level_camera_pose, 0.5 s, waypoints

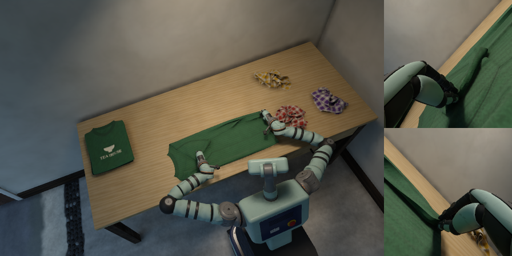R 321 1565 997, -21 81 54, -29 -58 76, 0, tips 12 31 105, 18 42 106, 4 41 106. L -98 1562 717, -17 89 43, 32 46 -82, 0, tips 12 -30 105, 18 -41 105, 3 -40 106. Base. Camera 2394, -8 86 50, 100 9 0
R580891499479581554471442576000t500500500i500500500m500500500 L475891429483589543532546418000t500500500i500500500m500500500 B500500500

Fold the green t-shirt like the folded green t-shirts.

R581890499481585550469447579030t501486499i500519500m499520499 L476890428485591540533542416030t501513499i500480500m500480499
